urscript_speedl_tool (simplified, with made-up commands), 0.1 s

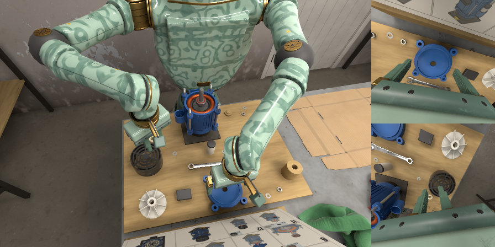R -104 503 294, 0 100 0, -75 0 -66, 27. L 114 590 194, 0 100 -1, -97 0 -23, 105. Base. Camera 1483, -2 81 59, 100 2 0

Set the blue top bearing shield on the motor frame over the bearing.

right: speedl(in_tool([0.000, 0.000, 0.000, 0.00, 0.00, 0.00]), a=5)
right: rq_move(193)
left: speedl(in_tool([-0.012, 0.003, 0.053, 0.00, 0.00, 0.00]), a=5)
left: rq_move(12)
set_base([0.000, 0.000, 0.00])
